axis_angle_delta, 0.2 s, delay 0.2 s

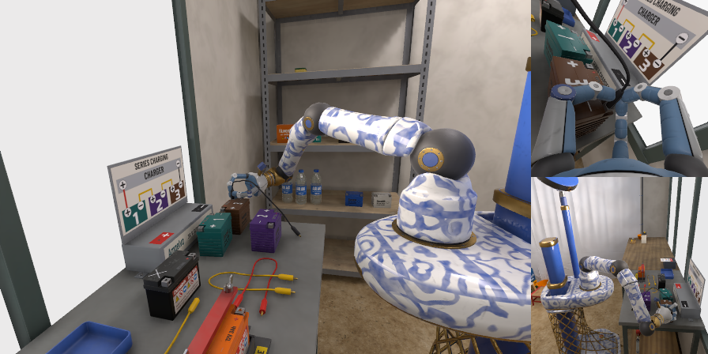R 566 -312 105, 76 65 -10, 65 -76 5, 6, tips 0 -14 130, 8 6 130, -5 6 131. Base. Camera 392 566 393, 5 -97 -26, -100 -4 -4

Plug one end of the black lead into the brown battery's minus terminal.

position: 0.1 -0.1 -0.7; rotation: 0.42 0.91 0.04 1.5; gripper: 0.3; thumb: 0.0 2.0 -1.7; index: -1.4 -1.6 -1.7; middle: 0.7 -1.7 -1.2
